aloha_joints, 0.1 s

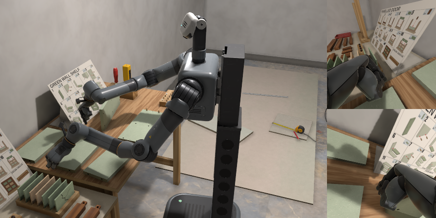R joints 57 18 -55 72 33 -92 93, 658 -24 77, -16 18 -97, 77 -60 -24, 0, tips 24 44 81, 24 48 124, 6 44 75, -13 40 67. L joints 28 30 -28 77 -2 -71 114, 710 319 43, 46 -18 -87, -31 -95 3, 0, tips 23 -44 81, 23 -47 124, 6 -44 75, -13 -40 67. Torso joints 618. Base. Camera -96 1562 1092, 17 -86 -48, -98 -19 -1
[0.487, 0.517, -0.481, 1.343, -0.043, -1.233, 1.989, 0.00, 0.023, -0.044, 0.081, 0.023, -0.047, 0.124, 0.006, -0.044, 0.075, -0.013, -0.040, 0.067, 0.992, 0.316, -0.954, 1.262, 0.574, -1.603, 1.632, 0.00, 0.024, 0.044, 0.081, 0.024, 0.048, 0.124, 0.006, 0.044, 0.075, -0.013, 0.040, 0.067, 0.618, 0.000, 0.000, 0.000]

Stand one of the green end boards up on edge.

[0.486, 0.518, -0.481, 1.345, -0.043, -1.233, 1.987, 0.00, 0.023, -0.044, 0.081, 0.023, -0.046, 0.124, 0.006, -0.044, 0.075, -0.013, -0.040, 0.067, 1.006, 0.260, -0.960, 1.147, 0.606, -1.546, 1.598, 0.00, 0.024, 0.044, 0.081, 0.024, 0.046, 0.124, 0.006, 0.044, 0.076, -0.013, 0.040, 0.067, 0.618, 0.000, 0.000, 0.000]
